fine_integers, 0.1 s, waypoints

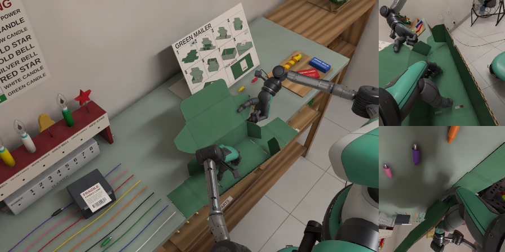R 527 -315 88, 44 90 -5, -34 12 -93, 55, tips 13 13 124, 24 81 125, 10 85 125, -10 40 65, -21 39 58. L 480 -119 17, 1 -1 -100, 21 98 -1, 79, tips 15 0 124, 21 -92 125, 5 -95 125, -12 -93 122, -28 -94 108. Base. Camera 221 587 1142, 33 -55 -76, -86 -51 0
52744,-31502,8777,-14860,6451,-719,5539,1254,1272,12427,2369,8128,12509,972,8494,12526,-993,4029,6512,-2097,3944,5829,47959,-11911,1662,3230,31147,-208,7859,1491,-12,12403,2113,-9233,12549,467,-9509,12516,-1245,-9276,12158,-2772,-9365,10760,0,0,0

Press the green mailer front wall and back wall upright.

52831,-31367,8689,-14750,6868,-281,5350,1551,1300,12476,2327,8070,12511,604,7978,12446,-999,4033,6533,-2057,3947,5826,48080,-11651,248,3066,31263,111,7525,1706,-461,12460,2109,-9311,12549,169,-9818,12713,-1242,-9291,12158,-2762,-9375,10782,4,-54,2
